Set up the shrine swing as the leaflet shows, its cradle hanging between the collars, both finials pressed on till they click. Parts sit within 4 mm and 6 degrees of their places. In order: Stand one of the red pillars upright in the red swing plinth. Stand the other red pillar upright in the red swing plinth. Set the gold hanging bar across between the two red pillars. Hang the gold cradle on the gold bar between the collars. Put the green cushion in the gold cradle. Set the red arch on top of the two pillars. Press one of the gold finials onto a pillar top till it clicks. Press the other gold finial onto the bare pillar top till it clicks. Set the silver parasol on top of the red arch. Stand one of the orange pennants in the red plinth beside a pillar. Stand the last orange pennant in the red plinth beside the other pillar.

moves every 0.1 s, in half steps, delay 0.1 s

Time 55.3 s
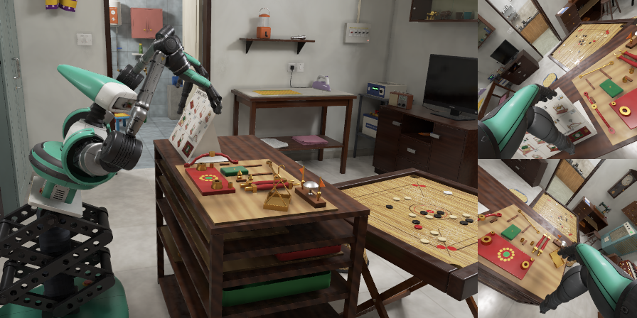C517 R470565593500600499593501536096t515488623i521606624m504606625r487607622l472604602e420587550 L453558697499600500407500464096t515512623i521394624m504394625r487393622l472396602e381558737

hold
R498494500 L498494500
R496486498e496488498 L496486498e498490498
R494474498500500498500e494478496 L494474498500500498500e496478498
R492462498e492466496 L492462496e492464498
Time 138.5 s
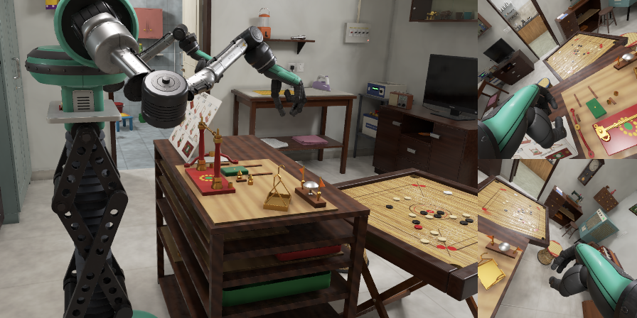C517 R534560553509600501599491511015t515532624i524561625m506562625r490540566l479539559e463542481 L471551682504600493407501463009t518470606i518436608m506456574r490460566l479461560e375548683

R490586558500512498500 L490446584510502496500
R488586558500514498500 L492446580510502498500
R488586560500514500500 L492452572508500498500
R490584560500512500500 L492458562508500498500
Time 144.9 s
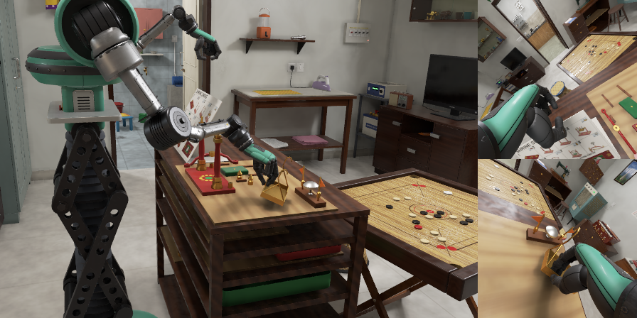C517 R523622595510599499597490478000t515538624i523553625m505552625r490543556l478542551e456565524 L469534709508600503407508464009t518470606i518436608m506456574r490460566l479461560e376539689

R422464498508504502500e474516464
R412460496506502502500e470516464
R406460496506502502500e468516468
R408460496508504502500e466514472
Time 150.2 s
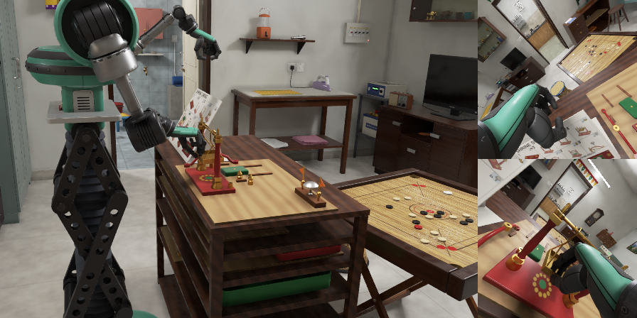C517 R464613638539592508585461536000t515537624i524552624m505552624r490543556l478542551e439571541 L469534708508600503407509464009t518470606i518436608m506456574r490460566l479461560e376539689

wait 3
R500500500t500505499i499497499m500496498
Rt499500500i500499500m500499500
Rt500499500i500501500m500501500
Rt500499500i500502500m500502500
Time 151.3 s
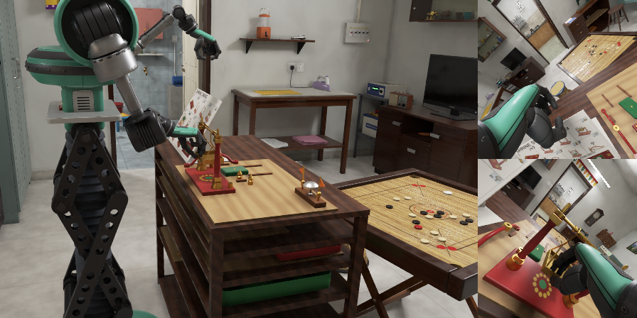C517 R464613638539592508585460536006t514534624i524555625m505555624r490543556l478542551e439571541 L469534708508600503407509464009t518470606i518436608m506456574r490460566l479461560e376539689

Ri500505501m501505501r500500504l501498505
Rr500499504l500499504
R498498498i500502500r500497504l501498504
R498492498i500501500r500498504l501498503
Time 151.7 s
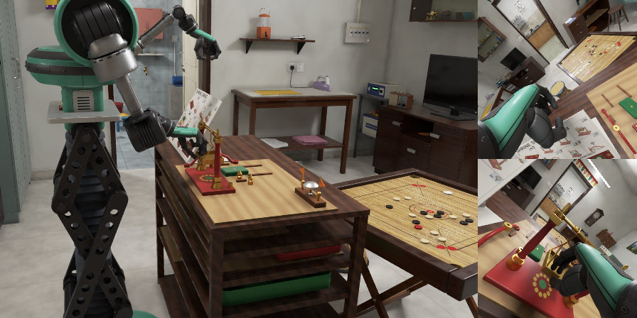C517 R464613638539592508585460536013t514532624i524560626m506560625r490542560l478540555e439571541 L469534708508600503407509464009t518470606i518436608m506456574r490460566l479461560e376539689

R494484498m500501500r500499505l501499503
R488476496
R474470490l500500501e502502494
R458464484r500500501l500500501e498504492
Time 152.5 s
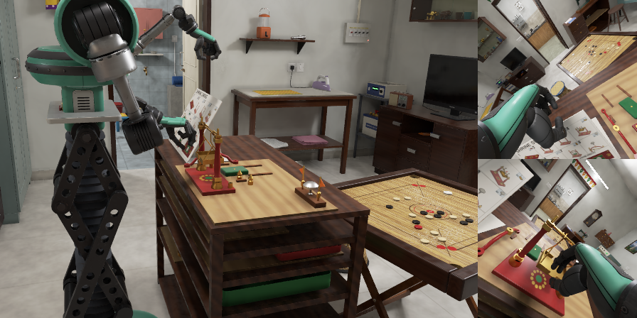C517 R451602633539592508585460536014t514532624i524561626m506561625r490540566l478539559e436572538 L469534708508600503407509464009t518470606i518436608m506456574r490460566l479461560e376539689

R482492494
R492496498
hold
hold
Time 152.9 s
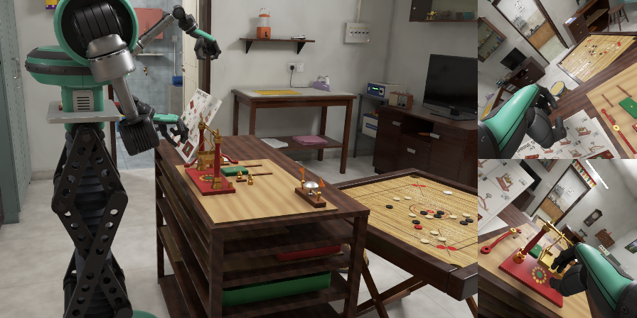C517 R448600632539592508585461535014t514532624i524561626m506561625r490540566l478539559e435572538 L469534708508600503407509464009t518470606i518436608m506456574r490460566l479461560e376539689

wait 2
Lt500501502i499499502
Lt500506509i499491511m499500512
Lt501521517i501476517m498487534
Lt499534516i504465513m497459547
Lt498533508i505470505m501439537
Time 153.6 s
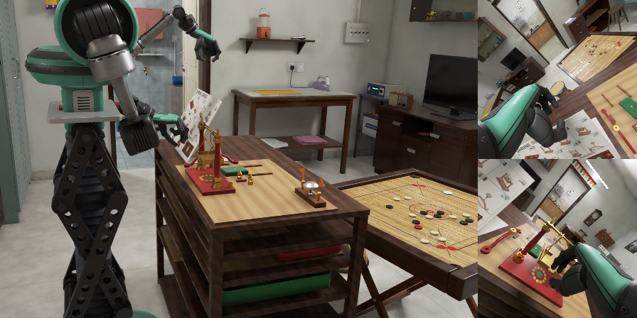C517 R448600632539592508585461536014t514532624i524561626m506561625r490540566l478539559e435572538 L469534708508600503407509464032t519482620i517419623m505452598r490460566l479461560e376539689

Lt497522500i505483499m502456518
Lt498511498i503493499m502473502
hold
Lm500494499
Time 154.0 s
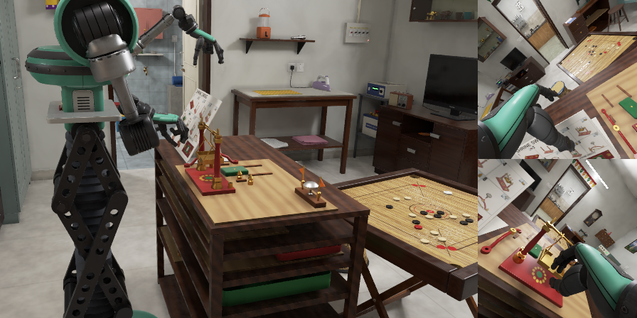C517 R448600632539592508585461536014t514532624i524561626m506561625r490540566l478539559e435572538 L469534708508600503407509464096t515511623i523396625m506397626r490460566l479461560e376539689

Li501499500
hold
R506496498 L502502498500498500500t500495501i500508501m500506500
R516490494500498500500 L508508496498494500500i500506501
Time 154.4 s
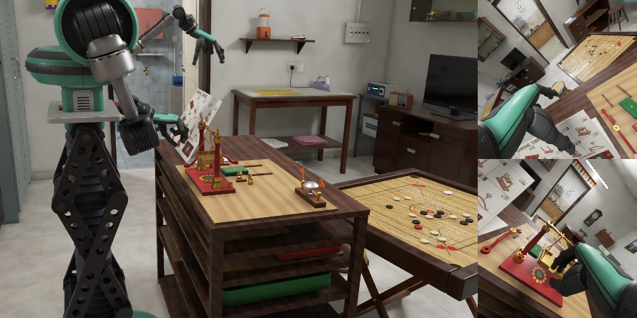C517 R448600632539592508585461536014t514532624i524561626m506561625r490540566l478539559e436572538 L469534708508600503407509464096t515511623i524397625m506395625r490460566l479461560e376539689

R532476490500496500500 L516518492498488500500t500495501i500504500
R552460486498494502500 L524530486498480500500t500494500m500505500
R570448480498494504500 L534540482496474502500i500496498
R580440476498492504500e554484468 L540548480496468502500t500497500i500496498
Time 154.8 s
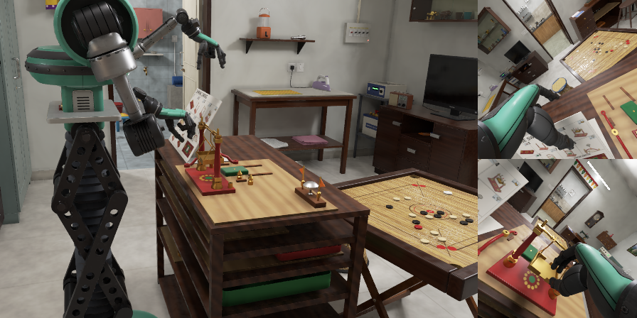C517 R458593629537593509584463539014t514532624i524561626m506561625r490540566l478539559e442571533 L473540706507600501413507451085t515503624i523405627m506402625r490460566l479461560e379541688

R586436474498492502500e558478468 L542554476496464502500
R588434474498492502500e554476468 L542556476496464502500i501496498
R586434474498490504500e550476470 L538558474496464502500t500496501i501493498m500502500r500500499l500500499
R586434474498490504500e548474472 L534564472498464502500t499500500m500501500r500499500l500499500
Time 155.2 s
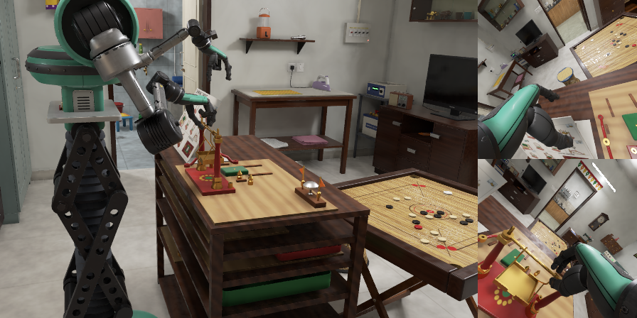C517 R477579624534594510582466545014t514532624i524561626m506561625r490540566l478539559e454566526 L482553701506600499429503430084t515502624i523404627m506403625r490460566l479461560e387546684

R586434474498492502500e546472476 L530570468498464502500i500496498l500499500
R586434474498492502500e544468478 L528570466498466500500t500502500l500500501
R584438470498490504500 L526576466496466502500
R580440460498488504500 L526576466496464502500l500501500
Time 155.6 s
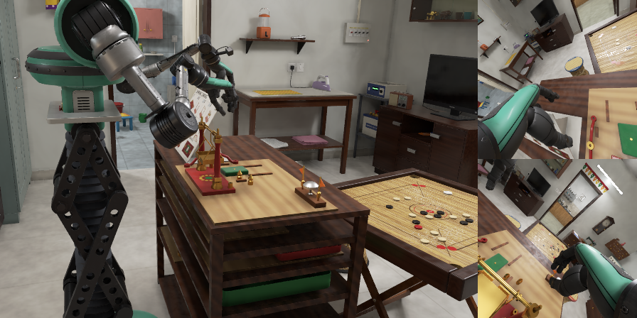C517 R495565618531595510580468552014t515532624i524561626m506561625r490540566l478539559e463560520 L488568694505600498450500414084t515503624i523404627m506404625r490459566l479461560e394553677

R572446446498486504500 L526576466498464502500r500501500
R562452430496484506500 L524574464498464502500t500499500i501492498
R556458418496480508500 L524574464498464502500t500494501i500494499m500503501r500500498l500500499
R552462412496478508500 L526574464498466502500t500490501i500498499m500505500r500500497l501500497
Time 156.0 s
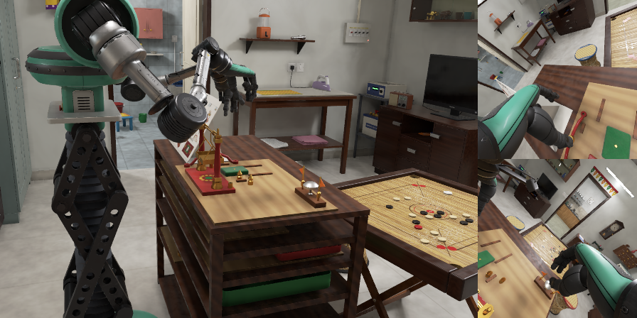C517 R509555604525596511574473562014t515532624i524561626m506561625r490540566l478539559e469553507 L494585687504600496475498403085t515502625i524399626m506405625r490460566l479461560e403558667

R548464408496478508500 L524574464498466502500t500490501
R548464408498478508500 L520574462498464502500t500493500i500503501r500500497l501499497
R548462408498478508500 L514572460498464502500t500508499i500503499m500495500r500500502l500500502
R548462408496478508500 L508572458496466500500l500500502
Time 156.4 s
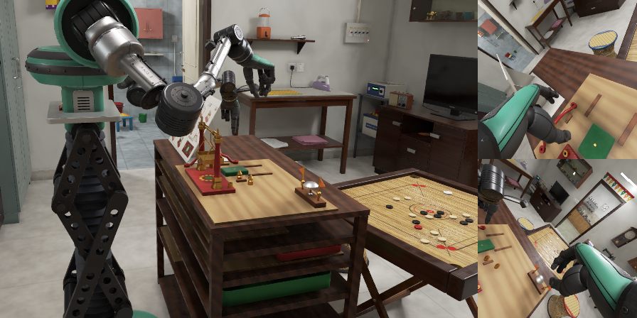C517 R520547584518597513563478574014t515532624i524561626m506561625r490540566l478539559e468544489 L499601679503600495502495400073t515493625i523403627m506408625r491460563l479461557e412560655

R548462408496478510500 L504572456496466500500r500500502
R548462408496478510500 L500572454496466502500r499500501l500500501
R548464408496480508500 L500566454498468502500
R546468408496480508500 L500558460498472502500
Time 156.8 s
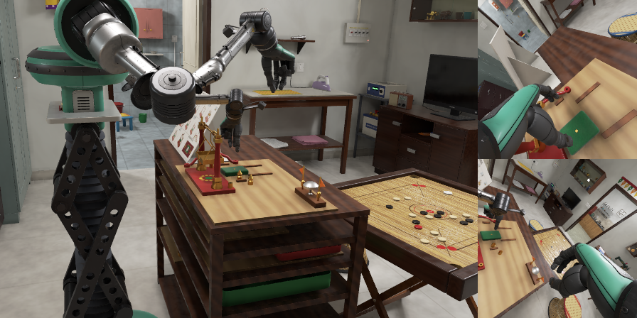C517 R530539564510599512552484584014t514532624i524561626m506561625r490540566l478539559e467535480 L499617669504600493527492404083t515502625i523404625m506404625r490460566l479461559e418560645

R540474406496480506500 L500544468498478500500
R532482402496482504500 L500530480498484500500
R524492398494486504500 L500516490
R520498396494486504500
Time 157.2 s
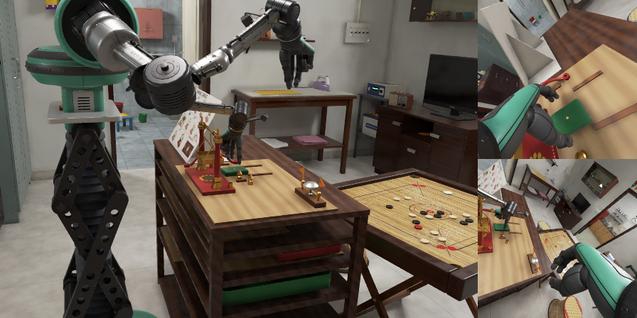C517 R537535542505599510541489591014t514532624i524561626m506561625r490540566l478539559e466529474 L499624664504600492538491408084t515502625i523404625m506404625r490460566l479461559e423559640

R516500400494488502500 L498500498500500500500
R514502408494490502500
R512502428496492502500
R510502452498494500500
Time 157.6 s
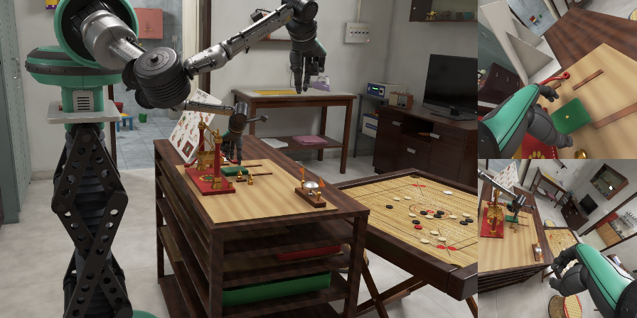C517 R540536523503600508534492594014t514532624i524561626m506561625r490540566l478539559e464526471 L499624664504600492538491408084t515502625i523404625m506404625r490460566l479461559e423559639

R504500474
R500500490498500500500
hold
hold
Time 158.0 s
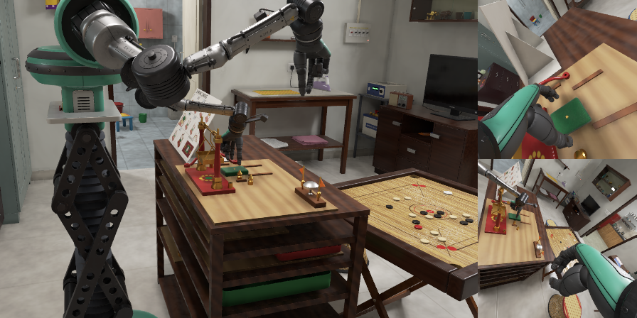C517 R541536519503600507533492594014t514532624i524561626m506561625r490540566l478539559e463525470 L499624664504600492538491408084t515502625i523404625m506404625r490460566l479461559e423559639

R500498502
hold
hold
R500500500 L500504500
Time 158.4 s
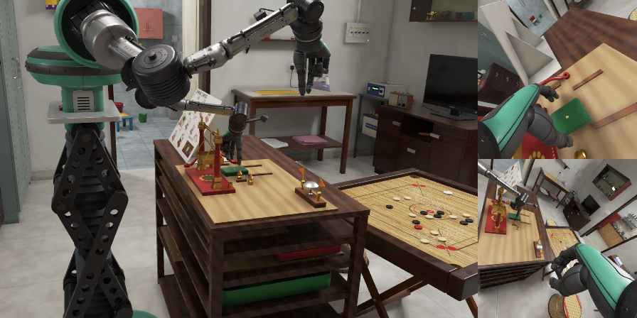C517 R541536520503600507533493594014t514532624i524561626m506561625r490540566l478539559e463525470 L499624664504600492538491408084t515502625i523404625m506404625r490460566l479461559e423559639

L500512502
L500520502
L500528502500498500500
L500532500
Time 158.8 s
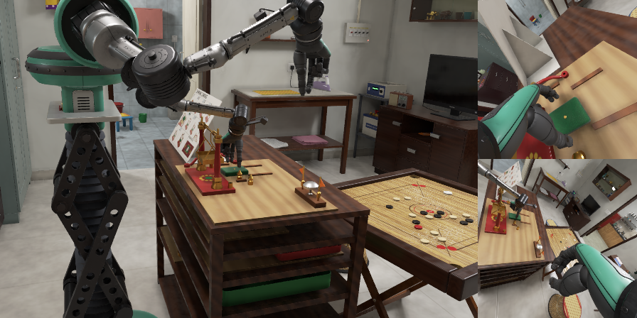C517 R541536520503600507533493594014t514532624i524561626m506561625r490540566l478539559e463525470 L499629664504600492539491408084t515502625i523404625m506404625r490460566l479461559e424558639

L500532500
L500526500
L500520500e510488504
L500512502e508490508
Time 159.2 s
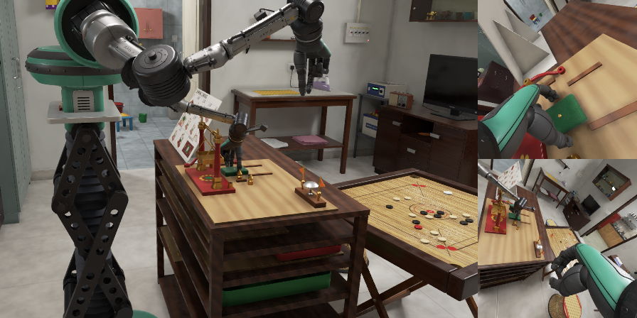C517 R541536519503600507533493594014t514532624i524561626m506561625r490540566l478539559e463525470 L499635664504600492539491408084t515502625i523404625m506404625r490460566l479461559e427555638

L500506504e504494506
L498504500498500500500e502498502
Lm501499501
hold
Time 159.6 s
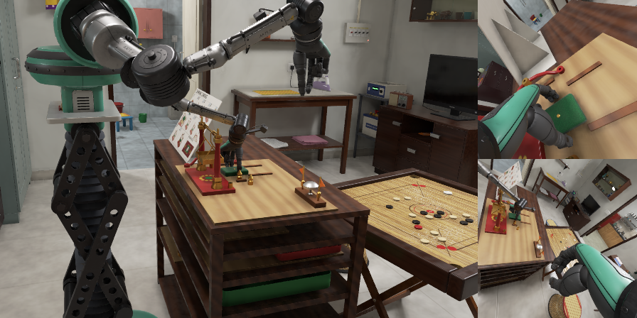C517 R541536519503600507533492594014t514532624i524561626m506561625r490540566l478539559e463525470 L499635664504600493539492408083t515502625i523404625m506404625r490460566l479461559e428554638

hold
Lt500496499i501506500m500505500
Lt500496500
Lt500496500i500506500m500505500
Lt500494500i500506500m500506500
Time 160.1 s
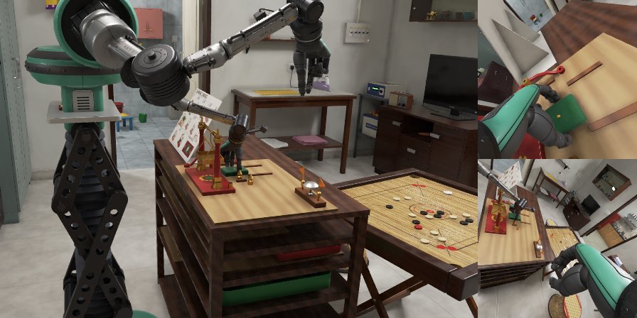C517 R541536520503600507533493594014t514532624i524561626m506561625r490540566l478539559e463525470 L499635664504600493539492408075t515499624i524410625m506407625r490460566l479461559e428554638

L500504498t500495500i500506500m500506501
Lt500495500i500506500
Lt500495500i500506500m500506501
Lt499500500i500501500
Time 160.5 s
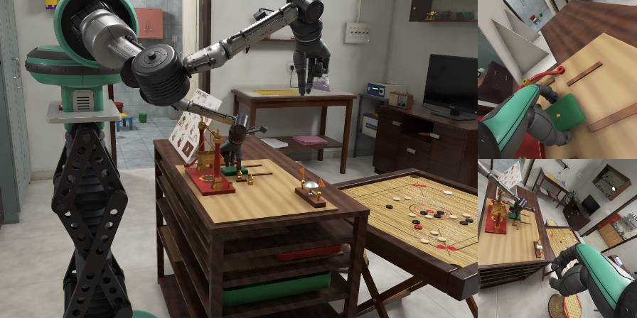C517 R541536519503600507533493594014t514532624i524561626m506561625r490540566l478539559e463525470 L499635665504600493539492408067t515494624i524416625m506410625r490460566l479461559e428554639

hold
Lm500505500
Lt501500500
Lm500505500
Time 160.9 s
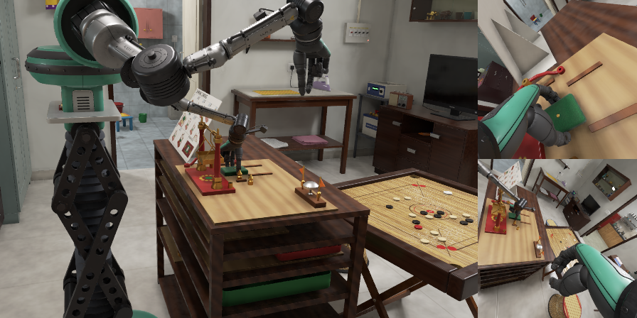C517 R541536520503600507533493594014t514532624i524561626m506561625r490540566l478539559e463525470 L499635665504600493539492408066t514495624i524415625m506413625r490460566l479461559e428554638

Lm500505500
hold
Lt500499500m500501500
Lt500494500i500503500m500501500
Lt500490500i499505500m500503500r500499498l500499498
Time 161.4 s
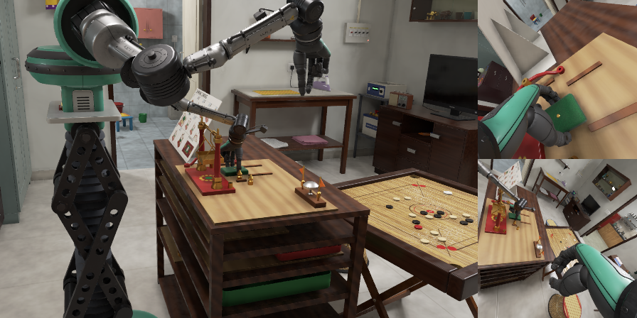C517 R541536519503600507533493594014t514532624i524561626m506561625r490540566l478539559e463525470 L499635664504600493539492408063t515494624i524415625m506416625r490460565l479461559e428554638

Lt500487500i499507500m500505500r500500497l501500497
Ll501500497
Lt500488500i500508500m500507500r500500497l501499497
Lr500500497l501500498
Ll500500498
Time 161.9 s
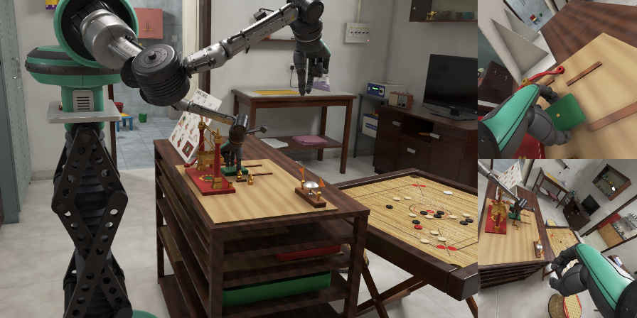C517 R541536519503600507533493594014t514532624i524561626m506561625r490540566l478539559e463525470 L499635664504600493539492408062t515493624i524416625m506416625r490460561l479460555e428554638

Lm500507499r500499497l500500498
L500500498
L500496498r500499497l500499498
L500488498
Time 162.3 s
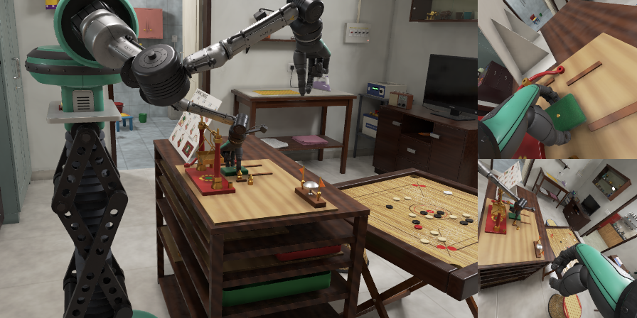C517 R541536519503600507533493594014t514532624i524561626m506561625r490540566l478539559e463525470 L499635664504600492539491408062t515494624i524417625m506417625r490459559l479460553e427555639

L500476500
L498472500i499506500r500499498l500499499
L498470500
L500474500
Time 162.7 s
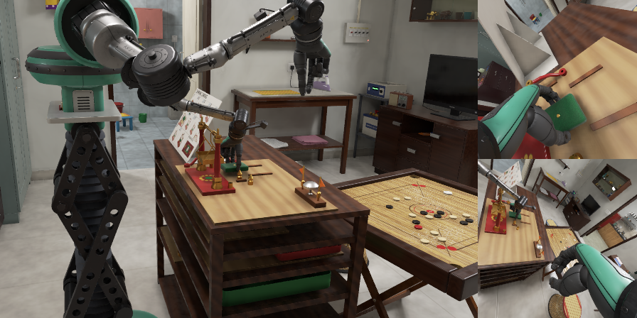C517 R541536520503600507533493594014t514532624i524561626m506561625r490540566l478539559e463525470 L499629664504600492539491408062t515494624i524417625m506417625r490458556l478459552e424557640

L500482500m500506499r500498499l500499499
L500490500
hold
hold
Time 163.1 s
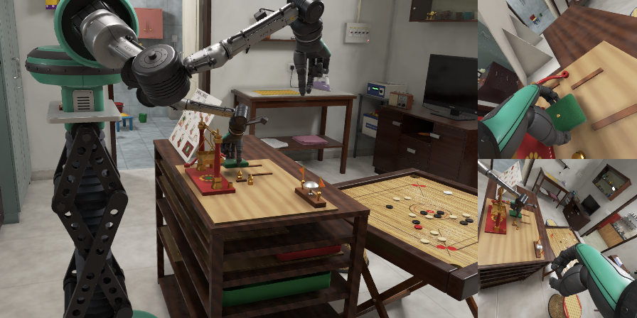C517 R541536520503600507533493594014t514532624i524561626m506561625r490540566l478539559e463525470 L499627664504600492539491408062t515494624i524417626m506417625r490457555l478458551e424557641

hold
L500498500
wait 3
L506492494
L512480488498502498500
L524464476496504494500
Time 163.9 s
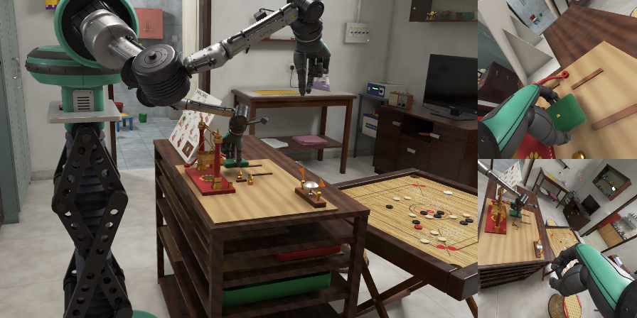C517 R541536520503600507533493594014t514532624i524561626m506561625r490540566l478539559e463525470 L500626663504600492539491408062t515494624i524417626m506417625r490457555l478458551e424557641

L534450466496506492500
L544436456496508492500
L548430452494510492500
L550430448494510490500e526474502
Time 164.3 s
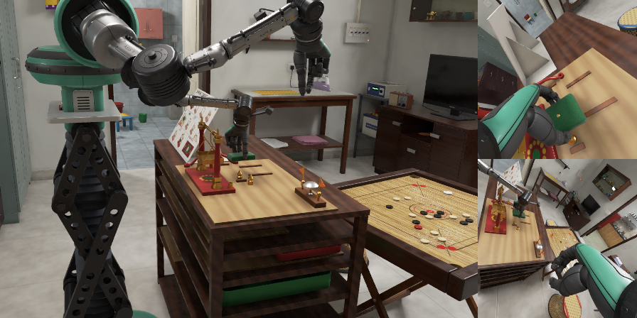C517 R541536520503600507533493594014t514532624i524561626m506561625r490540566l478539559e463525470 L508614655509599488533486407062t515494624i524417626m506417625r490457555l478458551e427554638

L546436444496510492500e528466512
L534450438496510494500e528468508
L526466426496512498500e526468498
L516482414500516502500e526470488
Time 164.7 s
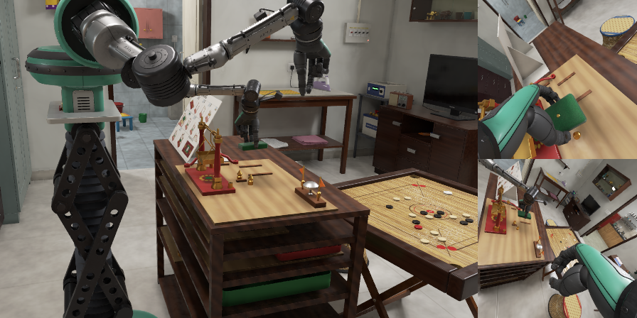C517 R541536520503600507533493594014t514532624i524561626m506561625r490540566l478539559e463525470 L517602642514598484525481405062t515494624i524417626m506417625r490457555l478458551e433547639

L508494404502518504500e524470480
L504500400500518504500e524470472
L504500400500518504500e526466462
L500504404502520506500e526466456
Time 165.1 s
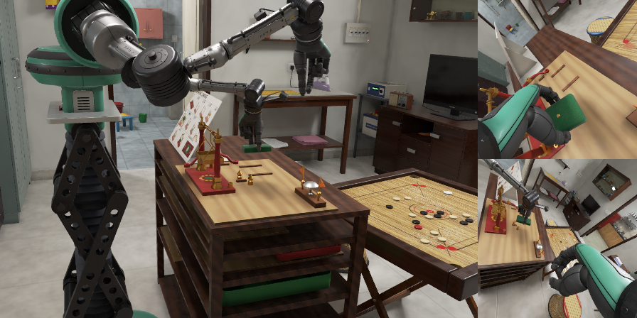C517 R541536519503600507533493594014t514532624i524561626m506561625r490540566l478539559e463525470 L519601621509598484513482402062t515494624i524417626m506417625r490457555l478458551e439541633

L500506408502520506500e522466450
L494512420502524504500e514478462
L486520434502528500500e506490486
L476532452502532500500e496506506
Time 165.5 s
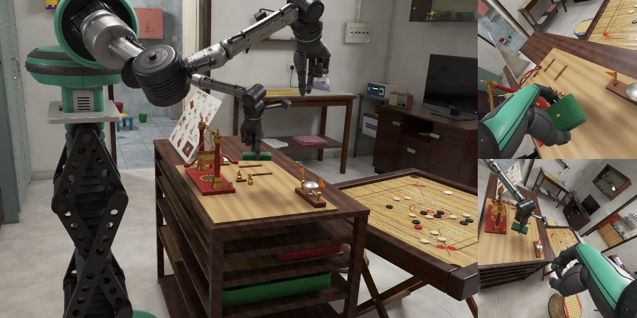C517 R541536519503600507533493594014t514532624i524561626m506561625r490540566l478539559e463525470 L518604602503599485497485401062t515494624i524417626m506417625r490457555l478458551e442536625

L470540466504534500500e490518518
L466544470504536500500e484526522
L466546472504538500500e480534520
L468544472504538498500
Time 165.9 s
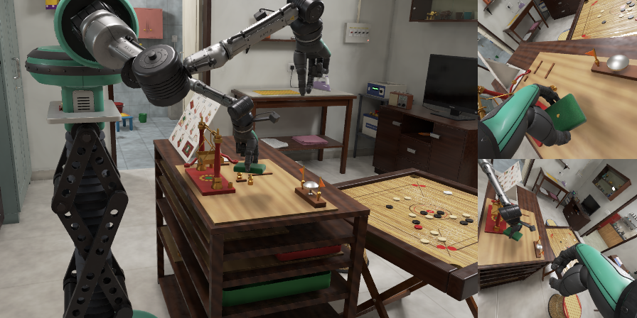C517 R541536520503600507533493594014t514532624i524561626m506561625r490540566l478539559e463525470 L511612595500599488472488405062t515494624i524417626m506417625r490457555l478458551e439541629

L468546470502538498500t501487499
L466544470502536498500
L466544472504536498500e476532506
L468540474504534498500e470538502
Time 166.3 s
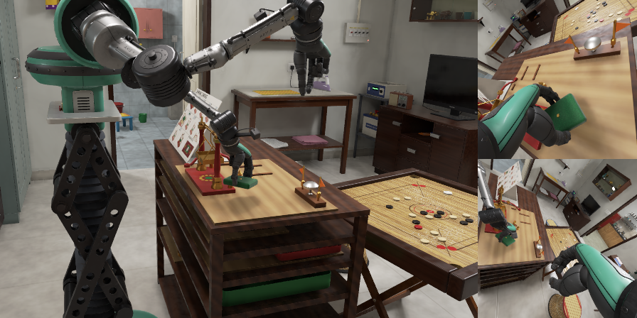C517 R541536519503600507533493594014t514532624i524561626m506561625r490540566l478539559e463525470 L504622588498600491446491416062t515493624i524417626m506416625r490457555l478458551e435547631

L472536478504530500500e472534500
L480526484502522500500
L488516490502512498500
L496506494500506498500
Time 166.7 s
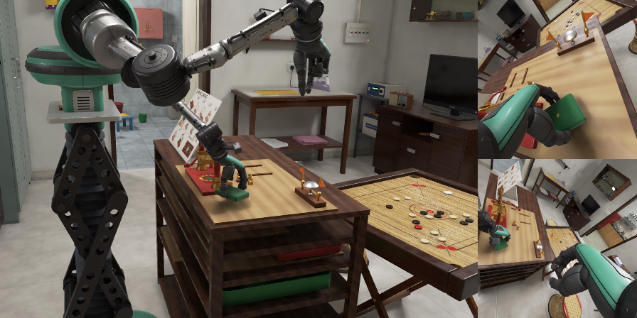C517 R541536519503600507533493594014t514532624i524561626m506561625r490540566l478539559e463525470 L498629584497600494431493428062t515493624i524417626m506416625r490457555l478458551e431552632

hold
hold
hold
hold
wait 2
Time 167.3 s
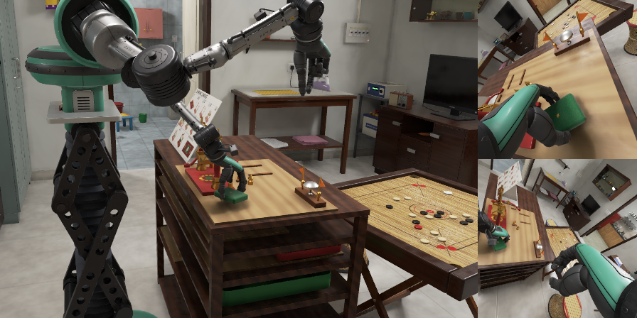C517 R541536519503600507533493594014t514532624i524561626m506561625r490540566l478539559e463525470 L498630584497600494429494429062t515493624i524417626m506417625r490457555l478458551e431552632

L500498502
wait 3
L498502500
L498506500
L500510500502500500500
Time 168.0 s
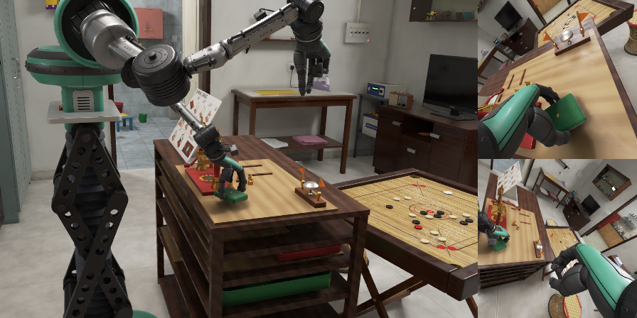C517 R541536520503600507533493594014t514532624i524561626m506561625r490540566l478539559e463525470 L498630584497600494430494429062t515493624i524417626m506416625r490457555l478458551e431552632

L500514498e492510486
L500518498e488514484
L498518498500500502500e490512486
L498514500
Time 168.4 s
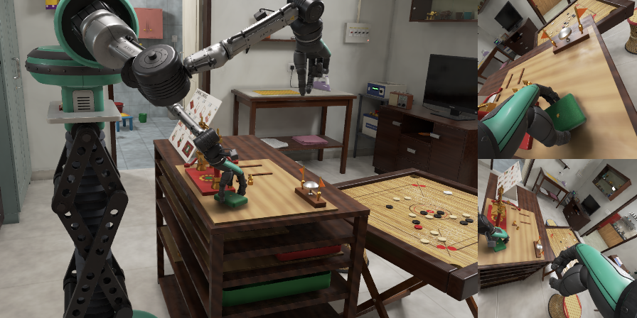C517 R541536519503600507533493594014t514532624i524561626m506561625r490540566l478539559e463525470 L498634584497600495430494429062t515493624i524417626m506416625r490457555l478458551e429554629

L500510500
L500506500
hold
hold
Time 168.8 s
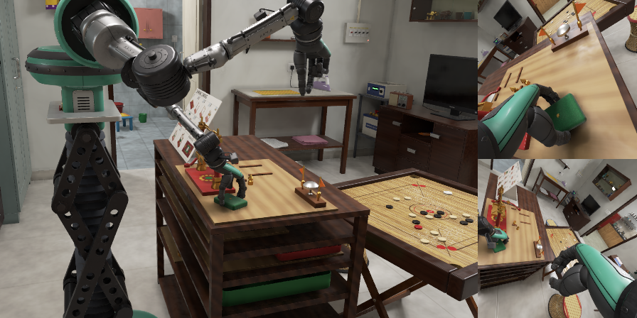C517 R541536520503600507533493594014t514532624i524561626m506561625r490540566l478539559e463525470 L498635584496600495430494429062t515493624i524417626m506416625r490457555l478458551e429555628

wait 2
Lt500494500i500503500m500503500
Lt499500500i500501500m500501500
Lt500501500i500499500m500499500
Lt500501500i500498500m500498500
Lt500502500i500497500m500497500
L500500500t500503500i500497500m500497500
Lt500507500i500491500m500490500r500502504l501502503
Lt500507500i500490500m500487500l500501503
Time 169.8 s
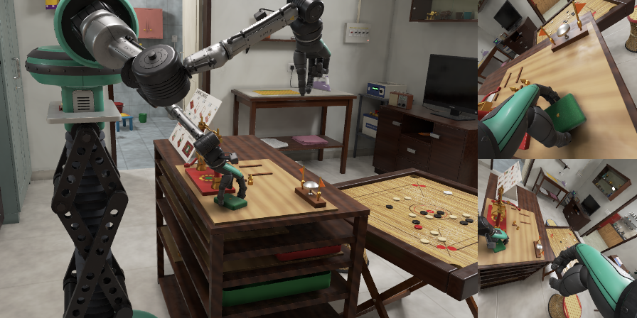C517 R541536519503600507533493594014t514532624i524561626m506561625r490540566l478539559e463525470 L498635583497600495430494429072t515498624i524411626m506412625r490457556l478458551e429555628

Lm500486499r500502507l500501503
Lt500502500m500490499r500500504l501501506
Lr500500504
Lm500500501l501501504
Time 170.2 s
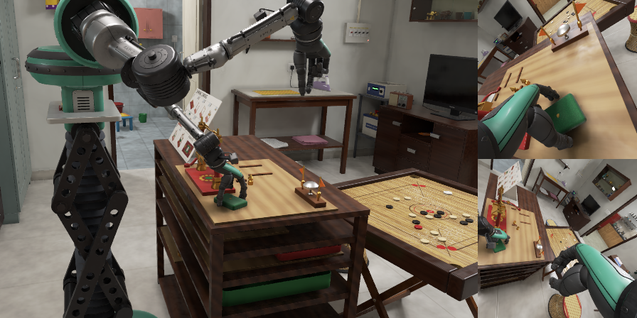C517 R541536520503600507533493594014t514532624i524561626m506561625r490540566l478539559e463525470 L498636584497600495430494429087t515503624i524404626m506398624r490459563l479460558e429555628

L500496500m500502501r500500502
L500492500m500504501r500500502l500501501
L500484500m500504500
L500472500m500503500r500501501
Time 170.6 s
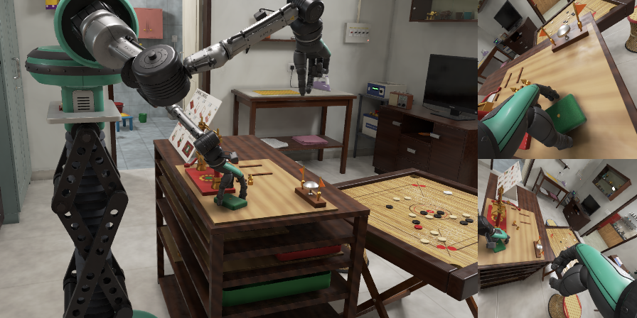C517 R541536519503600507533493594014t514532624i524561626m506561625r490540566l478539559e463525470 L498634583497600495430494429086t515503624i524404626m506402625r490459565l479461559e429555629

L500464502m500502500r500501501
L500464502
L500470500
L500478500
